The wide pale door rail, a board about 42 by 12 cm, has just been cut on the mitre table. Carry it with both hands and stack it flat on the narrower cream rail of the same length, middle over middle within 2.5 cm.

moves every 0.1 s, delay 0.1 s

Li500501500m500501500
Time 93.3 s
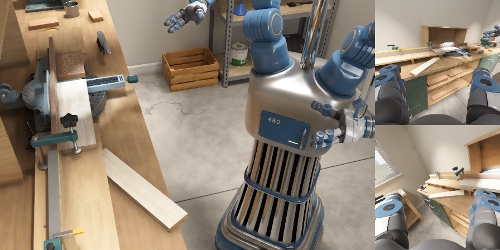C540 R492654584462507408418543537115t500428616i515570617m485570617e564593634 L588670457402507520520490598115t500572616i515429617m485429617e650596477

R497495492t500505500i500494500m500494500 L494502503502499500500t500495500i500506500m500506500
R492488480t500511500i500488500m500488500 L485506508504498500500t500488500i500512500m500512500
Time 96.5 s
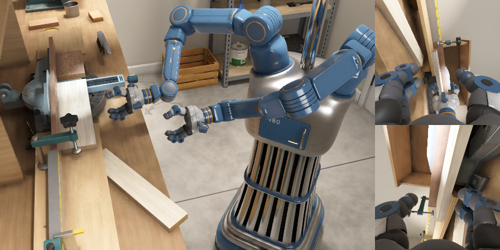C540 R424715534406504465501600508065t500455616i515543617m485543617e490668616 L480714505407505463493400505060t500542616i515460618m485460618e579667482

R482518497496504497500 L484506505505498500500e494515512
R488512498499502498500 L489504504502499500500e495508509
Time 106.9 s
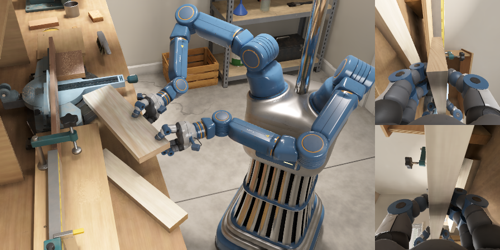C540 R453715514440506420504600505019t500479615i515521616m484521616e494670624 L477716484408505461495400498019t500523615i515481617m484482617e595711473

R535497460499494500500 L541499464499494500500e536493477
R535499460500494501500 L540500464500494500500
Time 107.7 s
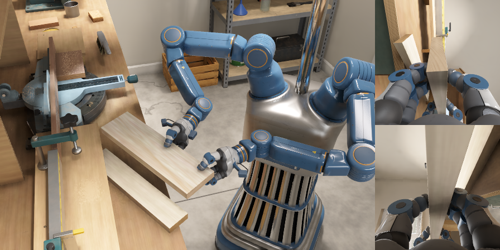C540 R483717478453506412503600506019t500479615i515521616m484521616e480679592 L512718452416506447495400497019t500523615i515481617m484482617e629709459

R521514461 L522516461499499500500e529506500
R515518465 L516519465
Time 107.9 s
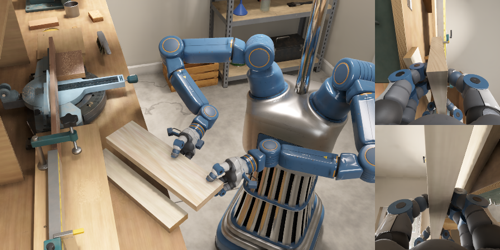C540 R489720469454506411503600505019t500479615i515521616m484521616e479684582 L518721443416506446495400497019t500523615i515481617m484482617e637709458

R509520471 L510521471
R506520476 L507521475i502516491m501514492
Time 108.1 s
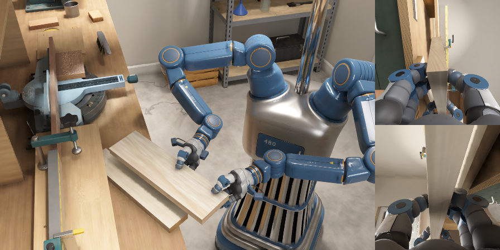C540 R492724461454506411503600505019t500479615i515521616m484521616e479690573 L521725436416505446495400497019t500523615i515481617m484482617e642711459

R503518482 L503520481
R500516488 L501519487
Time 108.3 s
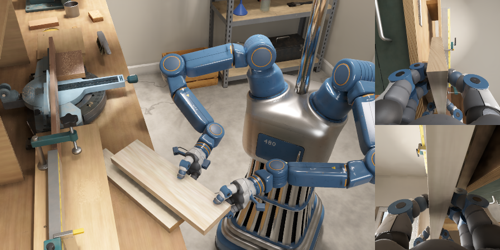C540 R493729456454506411503600505019t500479615i515521616m484521616e481695567 L522730431416505446495400497019t500523615i515481617m484482617e644713459

R498514493 L499516493
R497511497 L498513497
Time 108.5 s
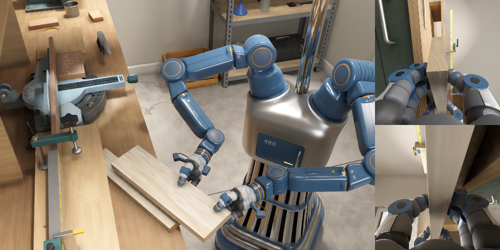C540 R493733454454506411503600505019t500479615i515521616m484521616e482699564 L522734428416505446495400497019t500523615i515481617m484482617e644716460

R497508499 L497510499e495504502
R497506500 L498508499e495500500
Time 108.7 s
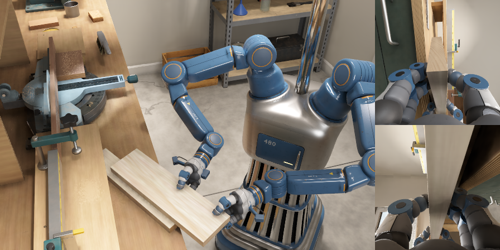C540 R492736453454506411503600505019t500479615i515521616m485521616e482701563 L521737428416505446495400497019t500523615i515481617m484482617e643718461

R498502500 Le498500500
L500502500
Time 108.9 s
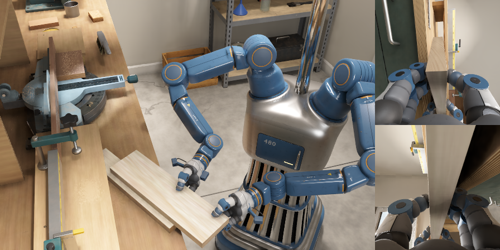C540 R492737453455506411503600505019t500480614i515521616m485521616e483702563 L521738428416505446495400498019t500522615i515481617m485481617e642718461

hold
R500499501500500500500
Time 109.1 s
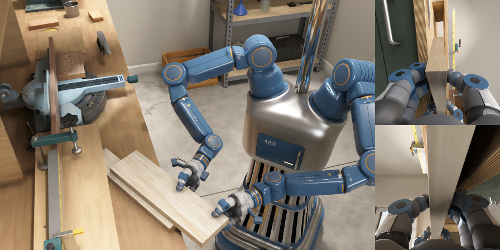C540 R492737453455506411503600505019t500480614i515521616m485521616e483702563 L521738428416505446496400498019t500522615i515481617m485481617e641718462

R500500500t500511494i502488494m500489495 L501500500
Rt500504498i501496498m500496498
R500500500t500499500i500501500m500501500 L501499500
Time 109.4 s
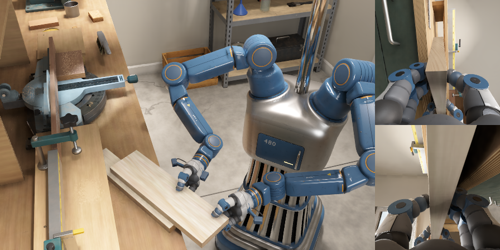C540 R492737453455506411503600505019t500480614i515521616m485521616e483702563 L521738428416505446496400498019t500522615i515481617m485481617e641718462

Rt500499500m500501500
Rt500498500i500501500m500501500 L501498500
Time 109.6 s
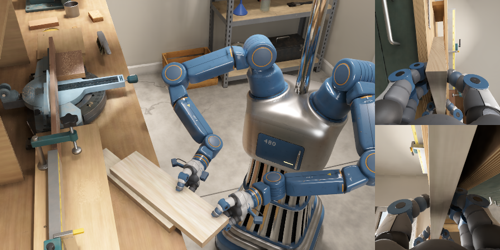C540 R492738453455506411503600505021t500479615i515522617m485522617e483702563 L521738428416505446495400498019t500522615i515481617m485481617e641718461

Rt500498500i500502500m500502500 L500498500
R500500502t500493500i500506500m500506500 Lt500482489i501516490m501515491
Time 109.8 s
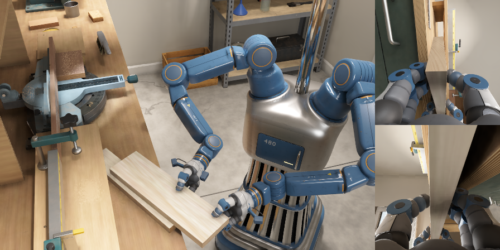C540 R492737453455506411503600505023t500478615i515523617m485523617e483702563 L521738428416505446495400498019t500522615i515481617m485481617e642717461

R504500507t500485501i500514500m500513500
R508499515t500482501i500517500m500517500
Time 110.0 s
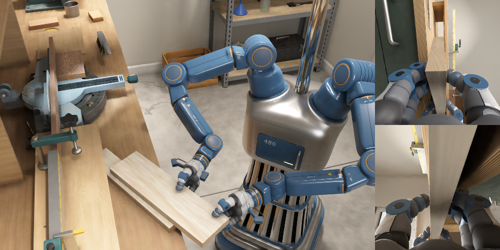C540 R492737453455506411503600505026t500476615i515524617m485524617e483702563 L521738427416505446495400497019t500522615i515481617m485481617e641717461

R511497524t500480501i500520501m500519501e497495515 L497498503
R513496531t500480500i500521500m500520500 L493498506
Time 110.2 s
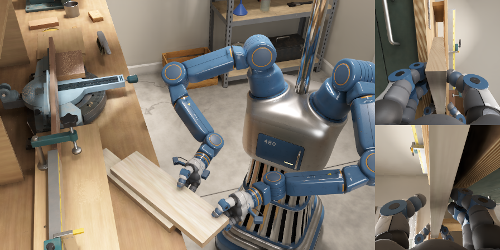C540 R493737456455506411503600505043t500467616i515532617m485532617e482703565 L521738427416505446495400497019t500522615i515481617m485481617e642717461

R512494535t500479500i500521500m500521500 L488499510
R509491536t500481500i500520500m500520500 L484499512500499500500
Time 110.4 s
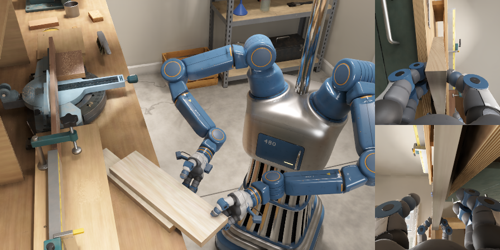C540 R496737463455506411503600505064t500456616i515543618m485542618e482701570 L519738428416505446495400497019t500522615i515481617m485481617e640717461

R505488537t500480500i500521500m500519500 L482498513
R503485536500500500500t500484499i500514500m500515500 L481498514500499500500
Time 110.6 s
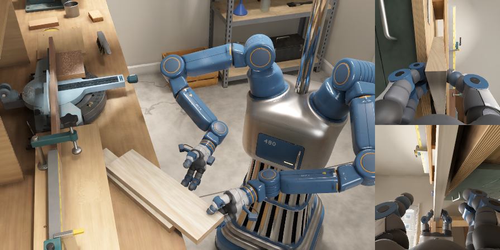C540 R498735471455506411503600505087t500445616i515554618m485554618e481700576 L516738431416505445495400497019t500522615i515481617m485481617e637717461

R499483534t500489499 L480498515
R496483531i500504499m500506499 L480499515500499500500e476493501
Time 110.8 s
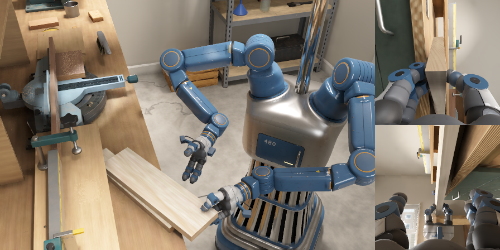C540 R498732479455506411503600505109t500434617i515566618m485564618e480696583 L512738433417505445495400497019t500522615i515481617m485481617e632717462

R496486524 L480499514e476494502
R496489517 L481498514500499500500e478498504
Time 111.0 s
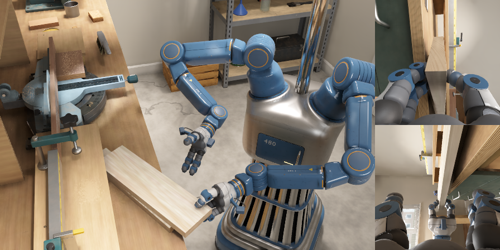C540 R497728486455506411503600505115t500429616i515569618m485569618e481691590 L507738437417505444495400497019t500522615i515481617m485481617e627716462

R497494509 L482499514500499500500
L484498512
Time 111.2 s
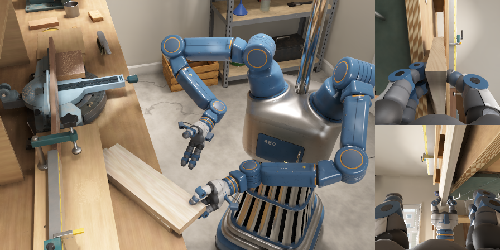C540 R496726489455506411503600505115t500428616i515570617m485570617e481688595 L503738439418506444496400497019t500522615i516481617m485481617e622716463

L488499508
L493499506500499500500
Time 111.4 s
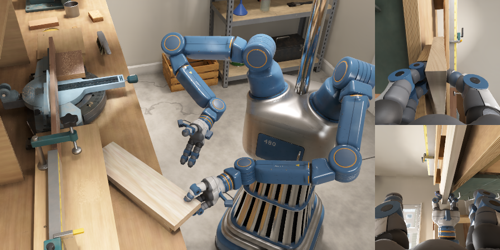C540 R496725490455506411503600505115t500428616i515570617m485570617e481687595 L499738442418505443496400497019t500522615i516481617m485481617e618716464

R501499500 L497499503
hold
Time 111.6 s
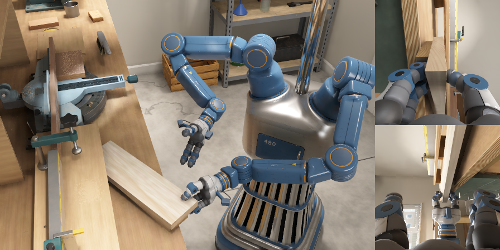C540 R496725490455506411503600505115t500428616i515570617m485570617e481687595 L497738443418506443496400497019t500522615i516481617m485481617e616716464

hold
hold
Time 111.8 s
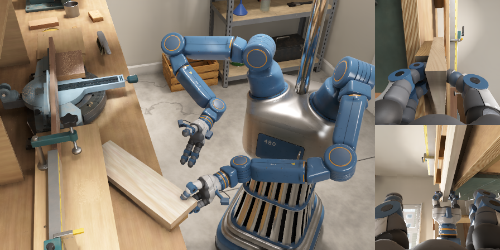C540 R496725490455506411503600505115t500428616i515570617m485570617e481687595 L497738443418506443496400497019t500522615i516481617m485481617e616716465

L500498501499500500500
L500499501t500486493i500513493m500512494
Lt500495498i500505498m500505498
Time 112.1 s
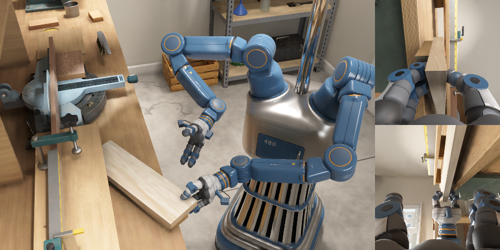C540 R496725490455506411503600505115t500428616i515570617m485570617e481687595 L497738443418505443496400497019t500522615i516481617m485481617e616716465

Lt500501500i500499500m500499500
L500499500t500501500m500499500
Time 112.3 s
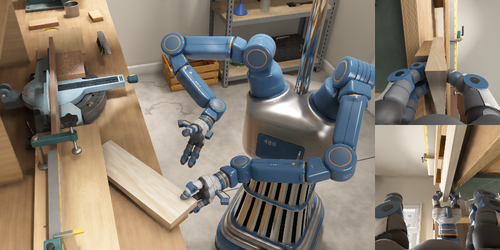C540 R496725490455506411503600505115t500428616i515570617m485570617e481687595 L497738443418505443496400497020t500523615i515480617m485480617e616716465

Lt500502500i500499500m500499500
Lt500502499i500498499m500498499
Lt500506500i500493500m500493500
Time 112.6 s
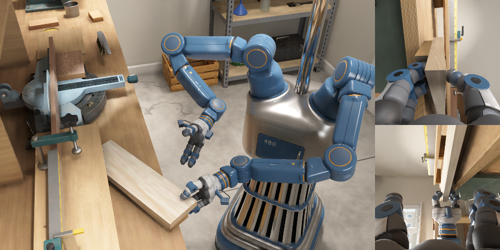C540 R496725490455506411503600505115t500428616i515570617m485570617e481687595 L497738443418505443496400497024t500524615i515478618m485478618e616716465

Lt500512500i500486499m500486499
Lt500517501i500482500m500481500
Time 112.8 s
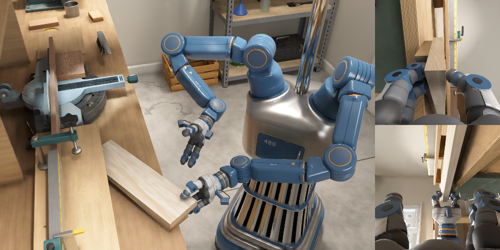C540 R496725490455506411503600505115t500428616i515570617m485570617e481687595 L497738443418505443496400498028t500527615i515476617m485476617e616716465

Lt500520501i500480500m500480500
Lt500521500i500480500m500480500
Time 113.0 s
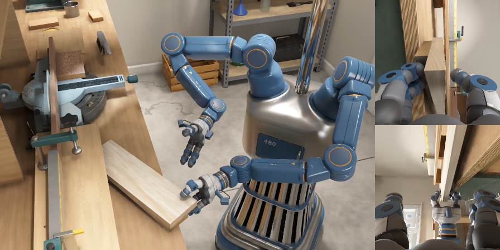C540 R496725490455506411503600505115t500428616i515570617m485570617e481687595 L497738443418505443496400498047t500536616i515466617m485466617e615716465

Lt500521500i500480500m500480500
Lt500520500i500480500m500480500
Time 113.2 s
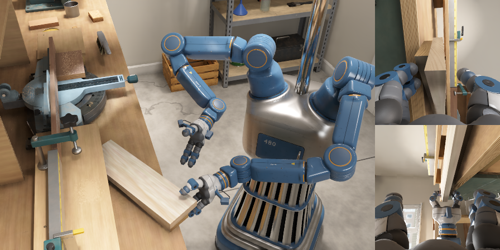C540 R496725490455506411503600505115t500428616i515570617m485570617e481687595 L497738443418505443496400498069t500547616i515456618m485456617e616716465

Lt500520500i500479500m500482500
Li500484500m500484500
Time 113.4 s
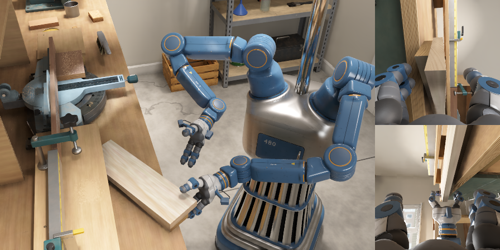C540 R496725490455506411503600505115t500428616i515570617m485570617e481687595 L497738443418505443495400498092t500559617i515444618m485444618e616716465

hold
Lt500504499i500494499m500494500
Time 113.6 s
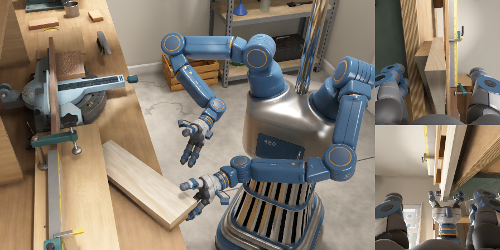C540 R496725490455506411503600505115t500428616i515570617m485570617e481687595 L497738443418505443495400498112t500568616i515433618m485435618e616716465

Lt500503499m500496499
Lm500498500
hold
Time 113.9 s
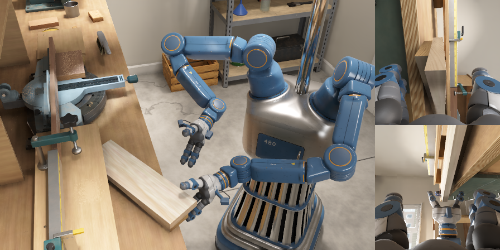C540 R496725490455506411503600505115t500428616i515570617m485570617e481687595 L497738443418505443495400497115t500572616i515430617m485430617e616716465

L501500501
L506499504
L512498507
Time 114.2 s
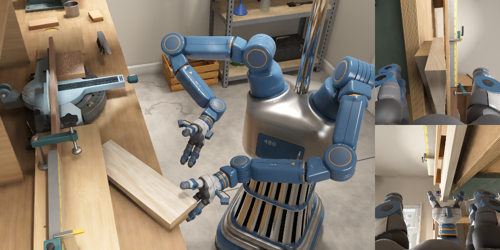C540 R496725490455506411503600505115t500428616i515570617m485570617e481687595 L497738443418505443496400497115t500572615i515429617m485429617e616716465

L521496509
L528493511
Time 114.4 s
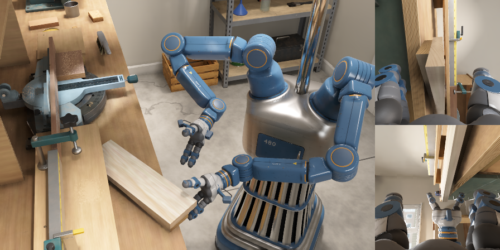C540 R496725490455506411503600505115t500428616i515570617m485570617e481687595 L499738445418505443495400498115t500572615i515429617m485429618e618716464

L533488509e531498492
L536484505e534495491
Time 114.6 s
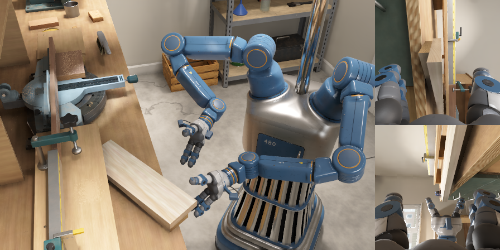C540 R496725490455506411503600505115t500428616i515570617m485570617e481687595 L505736448418505443495400497115t500572615i515429617m485429618e623715462

L534481500e533490491
L530481498e529487492
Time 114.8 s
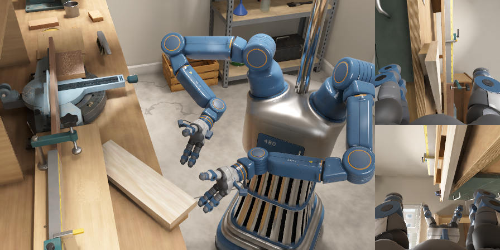C540 R496725490455506411503600505115t500428616i515570617m485570617e481687595 L513733449418505443495400497115t500572615i515429617m485429618e631714460

L522483497e523488494
L515488497
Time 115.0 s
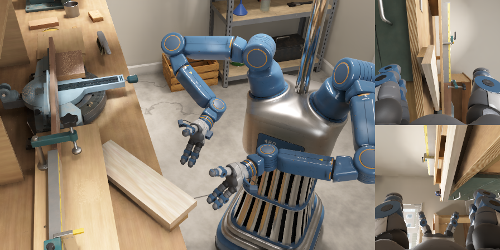C540 R496725490455506411503600505115t500428616i515570617m485570617e481687595 L520729449418505443495400497115t500572615i515429617m485429618e637711459

L508493498
hold
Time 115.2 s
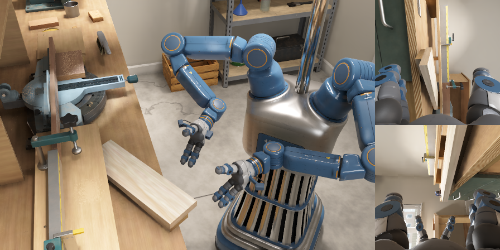C540 R496725490455506411503600505115t500428616i515570617m485570617e481687595 L523726448418505443495400497115t500572615i515429617m485429618e641709458

hold
hold
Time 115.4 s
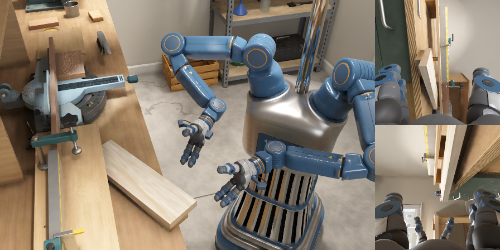C540 R496725490455506411503600505115t500428616i515570617m485570617e481687595 L524725448418505443495400497115t500572615i515429617m485429618e642709458

L500499500
hold
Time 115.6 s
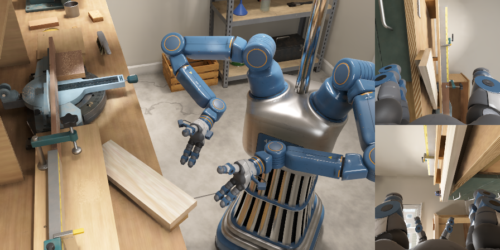C540 R496725490455506411503600505115t500428616i515570617m485570617e481687595 L524725448418505443495400497115t500572615i515429617m485429618e642709458

hold
hold
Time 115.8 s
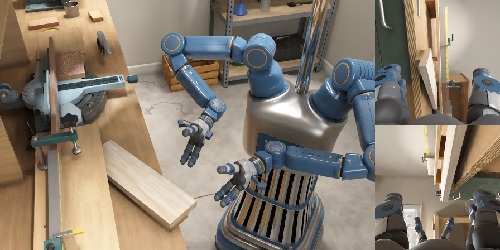C540 R496725490455506411503600505115t500428616i515570617m485570617e481687595 L524725448418505443495400497115t500572615i515429617m485429618e642709458

hold
hold
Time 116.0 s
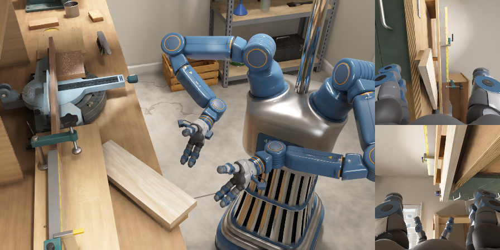C540 R496725490455506411503600505115t500428616i515570617m485570617e481687595 L524725448418505443495400497115t500572615i515429617m485429618e642709458

L500500500
done
